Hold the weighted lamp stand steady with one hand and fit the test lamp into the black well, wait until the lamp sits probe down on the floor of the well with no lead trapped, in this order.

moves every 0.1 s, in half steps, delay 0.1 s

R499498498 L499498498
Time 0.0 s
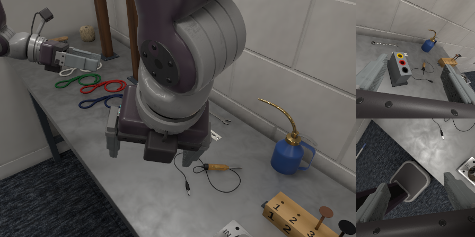C539 R491576321479590538598521503094e483458291 L448588417595529510519470407094e391504401

R499504498 L499502498
R497518499e500518500 L499516498e500518500
R497532499e497534499 L499532498e500534500
R499544498e502544499 L497544499e500546500
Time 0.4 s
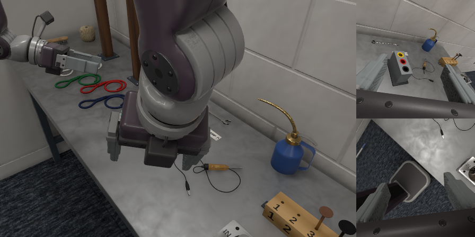C539 R491579321479590538598521503094e483460291 L448591417595529510519470407094e391505401

R499552498e507550502 L497552499e499554503
R499548498e503548501 L499548498e501548502
R499542498e500544500 L499542498e500544500
R499540498e499542498 L499540498e500542500
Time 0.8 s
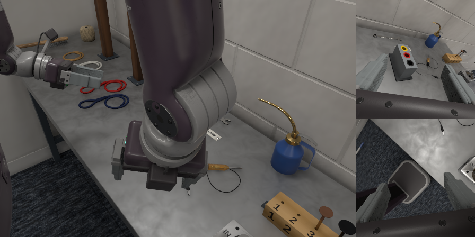C539 R491590321479590538598521503094e484470291 L448602417595529510519470407094e391516401

R499532498e495536498 L499532498e499534498
R499520498e490524497 L499520498e499522496
hold
hold
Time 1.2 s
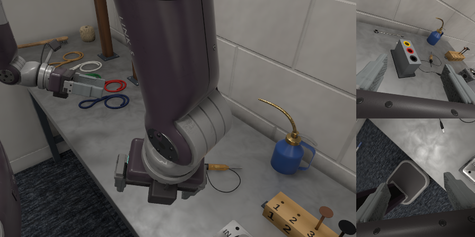C539 R491596321479590538598521503094e483478291 L448608417595529510519470407094e391523401

hold
hold
hold
R497502499500502500500 L504500494
R498504501497506499500 L511502490501502502500
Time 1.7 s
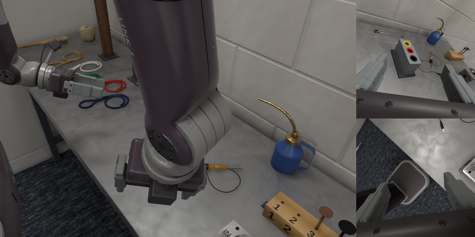C539 R491596321479590538598521503094e483478291 L448608417595529510519470407094e391523401

R499506504495512498500 L523504486504502505500
R498506507492516496500 L530508483504502507500
Re485502505 L521506487502502506500
R498500501
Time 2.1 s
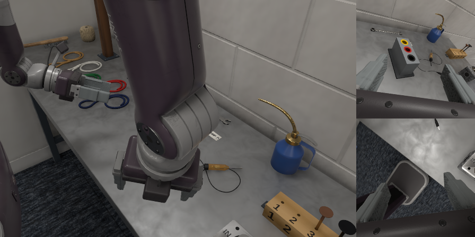C539 R491598323484592536598519494094e482478293 L454610414594532509519472406094e396523399

R497500499500502500500
hold
R498502501497504499500 L508502493501502502460
R498508507492516496500 L534508482504504507460
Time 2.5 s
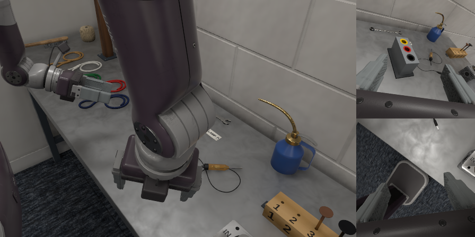C539 R491598323485592536598519492094e480478293 L454610414594533509519473406091e397523399

R498514511488526496500 L558514472506506513474
R498516513487532494500 L570518463507506514500
R499516515487532494500 L575518460508506516500
R499514515485532494500 L575518460508506516500
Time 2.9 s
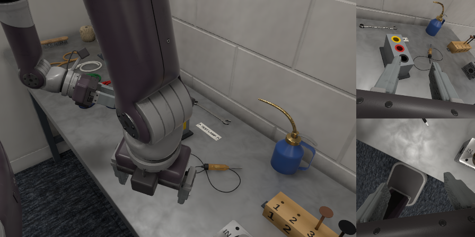C539 R490601326495596529595514471094e477479297 L467613407591541507517478404050e407522394

R496514514485532494500 L575518460508508516500
R496514514487532494500 L574520462508508516500
R496514514489532491500 L574520462508508516500
R494514515493530492500 L574522464508508516500
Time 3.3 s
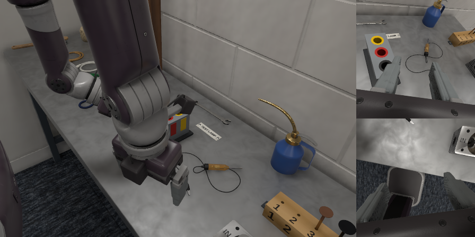C539 R490605329505598518585506448094e474481304 L484618399586551505514486402050e420522385

R497512516499528490500 L573526467508506516500
R499510515506528485500 L572534469508506516500
R499508515511526483500 L567538473507506514500
R498508513513524483500 L564542476506506513500
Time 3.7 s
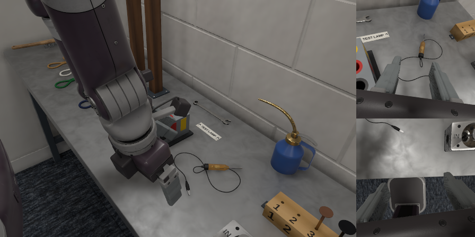C539 R490608333518597516572498431094e466486304 L501625392579561503510492401050e432525378

R498510513515524482500e470528487 L563546481506506513500
R498510513517524482500 L558548484506506513500
R499510522521526482500e488516519 L551544489506504511500
R498506520518522485500 L541536490505504509500
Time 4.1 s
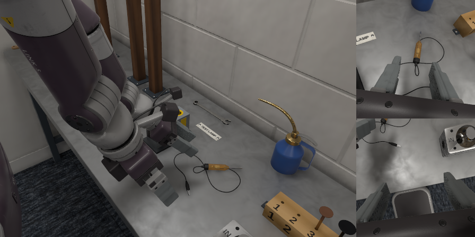C539 R491610336534592521558497419094e458493299 L514635388574568503506498400050e441534374

R498504511511514490500 L531526492504502505500
R498502505508510491500e494510508 L521516493503502503500
R498500501504506494500 L509508497
R498500501 L504504499
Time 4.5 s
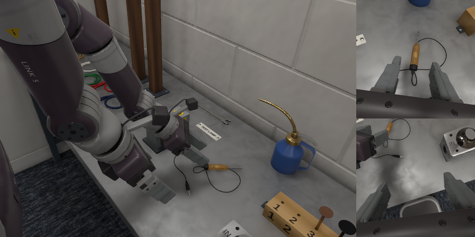C539 R491611338543587524549499413094e456496302 L520641386571570503504500400050e445541371

hold
hold
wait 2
R497498499 L497498499
L496496499
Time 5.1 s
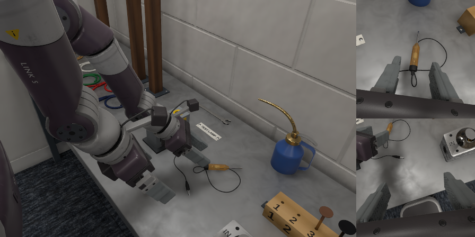C539 R491611338544587524549500413094e456496303 L521641386571570503504500400050e446542371

R497498497
hold
R497498499
hold
hold
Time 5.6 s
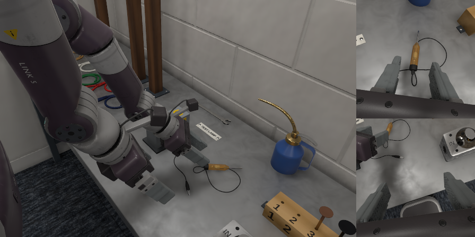C539 R491611338544587524549500413094e456496302 L521641386571570503504500400050e446541371

L502502499
L506510498500500500492
L510522499
L517532500
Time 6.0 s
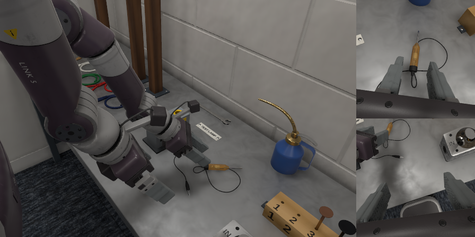C539 R491611338544587524549500413094e456496303 L522643386571571503504500400042e446543371

L519534500
L513532500
L508528499
L504518501
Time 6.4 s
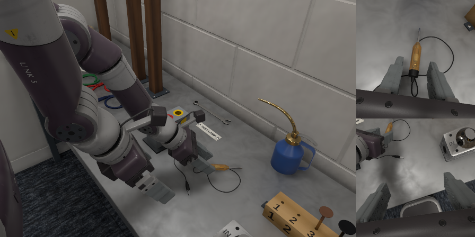C539 R491611338544587524549500413094e456496303 L526650386571571503504500400042e448551371

L500510500
L498504501
hold
hold
